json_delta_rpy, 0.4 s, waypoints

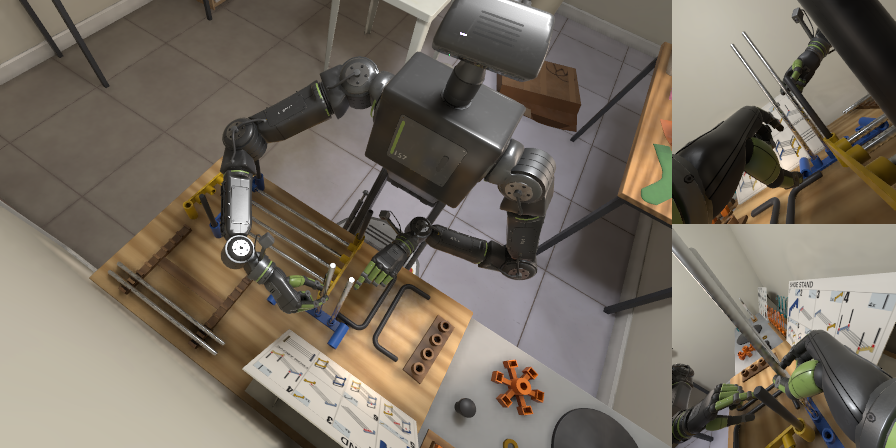R 458 -22 221, -62 65 -44, 71 70 4, 1, tips 16 35 124, 16 57 125, 7 45 63, -10 43 56, -21 40 52. L 339 41 122, 75 -13 -64, -63 11 -77, 50, tips 15 -3 124, 15 -91 125, 7 -44 74, -10 -41 66, -21 -39 59. Base. Camera 682 55 1037, -43 -17 -89, -55 83 11

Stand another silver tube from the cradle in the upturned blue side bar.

{"right": {"position": {"x": 1.7, "y": -2.6, "z": -1.5}, "rotation": {"roll": 0.3, "pitch": 0.5, "yaw": 0.0}, "grip": 0.00, "thumb": {"thumb_x": 1.9, "thumb_y": 12.9, "thumb_z": -4.1}, "index": {"index_x": 1.9, "index_y": -12.8, "index_z": -4.8}, "middle": {"middle_x": -0.1, "middle_y": 0.0, "middle_z": -0.1}, "ring": {"ring_x": -0.1, "ring_y": 0.2, "ring_z": -0.5}, "little": {"little_x": 0.2, "little_y": 0.7, "little_z": -0.1}}, "left": {"position": {"x": 0.1, "y": 0.0, "z": 0.0}, "grip": 0.51, "thumb": {"thumb_x": 0.7, "thumb_y": 0.1, "thumb_z": 0.0}, "index": {"index_x": 0.7, "index_y": -0.2, "index_z": 0.0}, "middle": {"middle_x": 0.0, "middle_y": -0.1, "middle_z": -0.4}, "ring": {"ring_x": 0.0, "ring_y": 0.0, "ring_z": -0.4}, "little": {"little_x": 0.7, "little_y": -0.6, "little_z": 0.3}}}
